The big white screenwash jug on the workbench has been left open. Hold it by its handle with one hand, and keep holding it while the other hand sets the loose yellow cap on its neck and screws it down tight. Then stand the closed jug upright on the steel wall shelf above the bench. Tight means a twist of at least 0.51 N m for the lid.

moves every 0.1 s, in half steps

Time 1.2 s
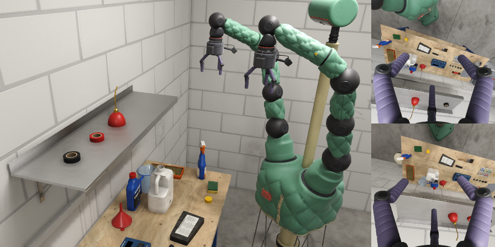C524 R537603634500600500548500412102e610584656 L578598552500600500548500412102e651581533

R504496498 L504498498
R504500498500502502500 L501514508500496500500
R502506500498504504500 L496542522500492500500
R502512500495504506500 L493574537500486500500
R502516502493506507500 L488598549500482500500
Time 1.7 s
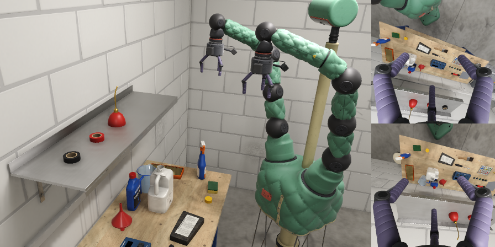C524 R537604634498600498547500412102e612584657 L576606556500600500553500415102e652581533

R502518500493506507500 L485612555500480500500
R500520502491508509500 L483618559500478502500
R498522500491510509500 L483620559502478502500
R498522500491510511500 L483620559502478502500
R498524500491512511500 L485618559502478500500
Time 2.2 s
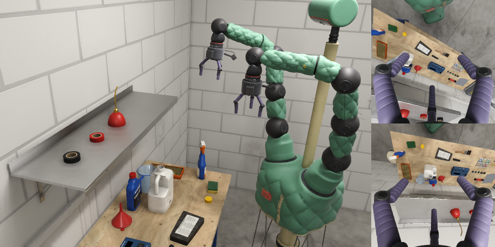C524 R536610634491599492541497409102e618584660 L571632569500600500566500425102e652581534

R498524500491512511500 L483618559500478500500
R498526500489512511500 L483620559500478500500
R496524500489512511500 L482622561500476502497
R496524500489512509500 L482620561502476502500
R496524500491512509500 L483618559502478502496
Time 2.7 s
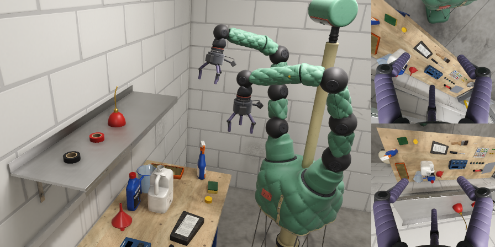C524 R534615634483598487534493406102e625585661 L567656581500600499577499437100e644583540

R496524498491512509500 L483618559502478500500
R494524497491512509500 L483620559502478500500
R494522499489512509500 L480620560502478502500
R494522499489514509500 L480620560500478502496
R494520499489514509500 L480620560500478502500
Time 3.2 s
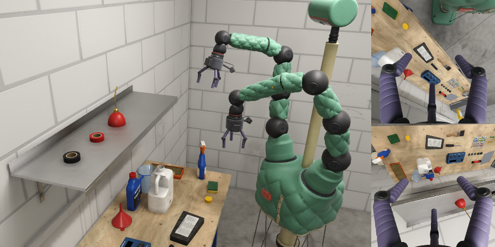C524 R532622634475595481524487404102e630585662 L562686595500600499588499452094e631589550

R494522497491514509500 L482620561500478502500
R494522497491514509500 L481620559502478502500
R494522499491514509500 L481620559502478502495
R494522499491514509500 L481620559502478502500
R492520499491514509500 L480620560502478502500
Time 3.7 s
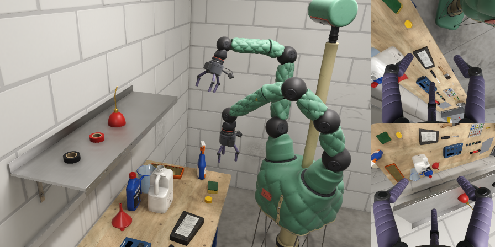C524 R529627634467592478515482403102e635585661 L557713608500600499594499467089e616600563

R492520499491514507500 L480618560502478502500
R492522499489514507500 L480620560500478502494
R492522499489514507500 L478620560500478502500
R492522499489514507500 L479620560500478502496
R492522499491514507500 L479620560502478502500
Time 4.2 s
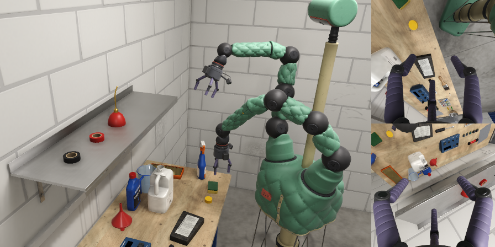C524 R526633635460588475506475403102e638585660 L553739622500600499599499484079e603618578

R492522499491514507500 L478620560502476502497
R492524499491514507500 L478620560502476502500
R492524499491514507500 L480620560502478502496
R494524501491514507500 L480620560502478502500
R494522501491514507500 L479618560502478502497
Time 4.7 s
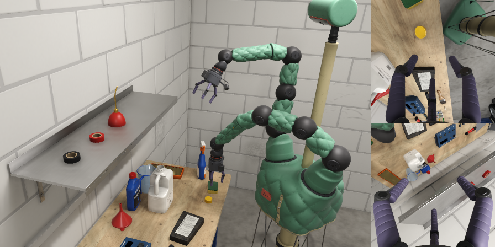C524 R524638635453584474498469405102e640585658 L549763633501600499600499499072e595642591

R494520501493514505500 L479618560502478502500
R494520499493512505500 L478618560502478502500
R496518500493510505500 L481610557500480502497
R496514500496510504500 L481598551502482502500
R500510500496508504500 L489568535502486502500
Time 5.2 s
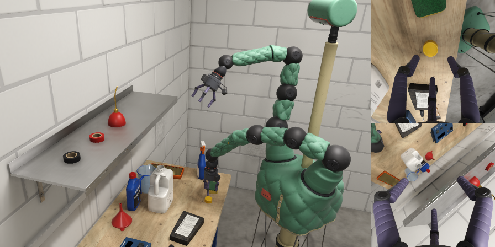C524 R522643636448581474490464407102e641585657 L544789646501600499599499515066e594672601

R502502498498504502500 L494536520
hold
R504496496
hold
hold
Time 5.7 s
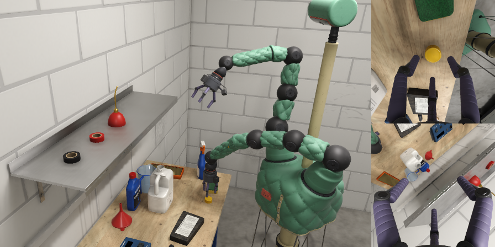C524 R522644635447581474489463408102e641585657 L543794648500600500598500519066e594679602

hold
hold
R506494497 L504494498
R508492497 L504492498
hold
L504494498
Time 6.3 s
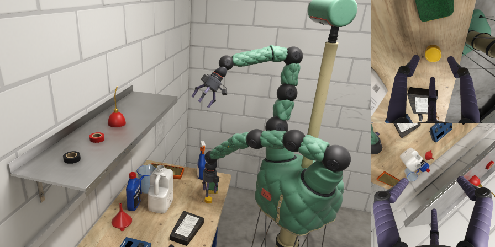C524 R522644635447581474489463408102e642585657 L543793649500600500598500519066e594678602

hold
hold
L504520500
L506540503
L508558503
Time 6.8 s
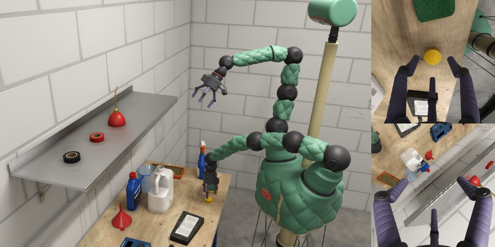C524 R522644635447581474489463408102e642585657 L543796649500600500598500519066e595681602

L504556504
L504552502
L504544500
L504528498500502502500
hold
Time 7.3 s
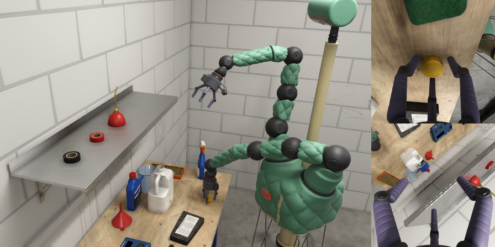C524 R522644635447581474489463408102e642585657 L543808649500600500598500518066e597695602

hold
L502496500500500500460
L502496498500500500460
L504496498500500500460
hold
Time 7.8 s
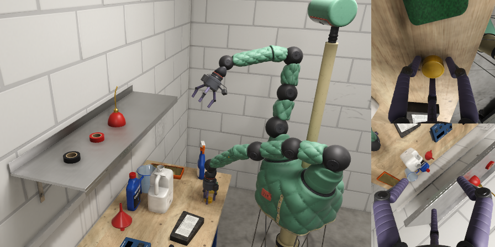C524 R522644635447581474489463408102e642585657 L543808649500600500598500518051e597696602

L504496498500500500460
L502496498500500500460
R504498500500502502500 L502490498500498500490
R501500512498510504500 L501466494500496500490
R497504530495520508500 L497432490500494500490
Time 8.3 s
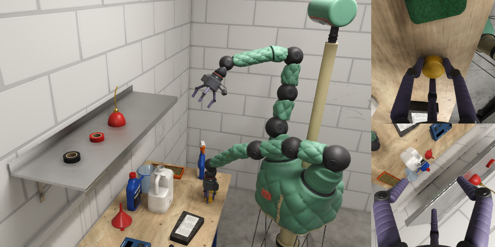C524 R522644637445580475487463408102e642585657 L543806649500600500598500519046e597694602

R494510550495530512500 L491396485500492500500
R490514565495538516500 L490376479500490500500
R491522579496542518500 L484366472500488500500
R494528592498544518500 L479364466500488500500
R497538596502546518500 L470370455498488498500
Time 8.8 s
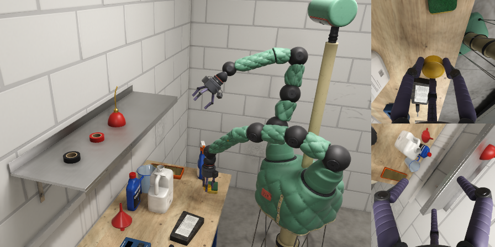C524 R519649653431572490466457416102e646584651 L539779644499600500596501527046e593668599

R499546596502546518500 L463376444498488498500
R500562590502546520500 L454386434498488498500
R503578583500544520481 L447394425498486500500
R501600558498538520500 L441404416498486500500
R501618532497532516460 L438410410500488500500
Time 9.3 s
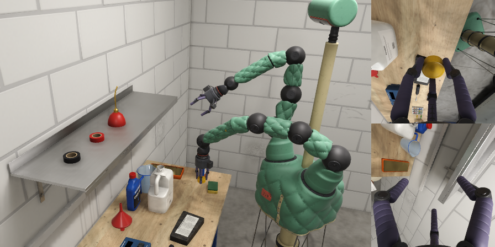C524 R518666669422562513449450430102e640582645 L528757629500600500593500536046e589650587

R498628502493522513460 L434414408500488500500
R494630477491514509460e395522533 L432416408500488500500
R492628457488510505460 L434418408498488500500
R491624445486508503475 L434418408498488500500
R491624439484510501500 L436420408498488500500
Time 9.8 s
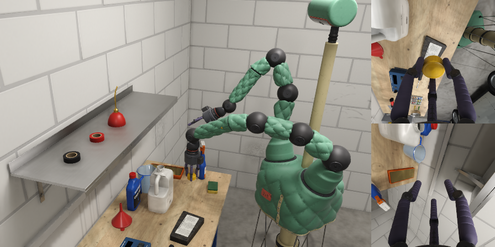C524 R515694663421559516444442440053e619586652 L513739609500600500590500544046e585644574

R491624439482510498500 L436420410500488500500
R489622439484512497500 L443428419500490500500
R489620439486512497500 L452438431500492500500
R485620438488510499500 L472460455
R483618438490510499500 L490478477
